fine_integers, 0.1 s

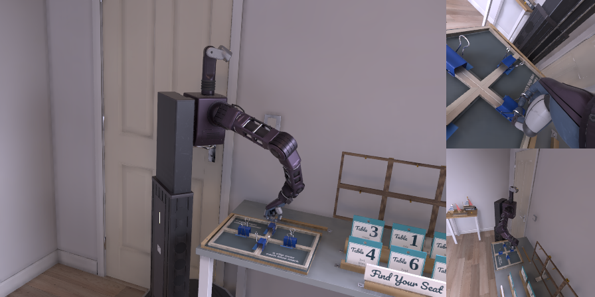R 243 -326 64, 7 -9 -99, -65 75 -11, 0, tips 15 31 90, 16 45 90, 6 37 56, -8 35 49, -18 34 44. Base. Camera -768 -1685 838, 46 85 -26, 89 -46 6
24290,-32608,6355,-10740,29084,-1673,0,1522,3060,8982,1617,4503,8966,590,3737,5567,-808,3457,4893,-1820,3446,4422,0,0,0

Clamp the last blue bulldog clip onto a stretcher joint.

24734,-33017,6036,-10721,29041,-1761,1263,1372,1906,9185,1367,5911,9167,493,3689,5919,-809,3406,5241,-1719,3247,4666,6,2,4
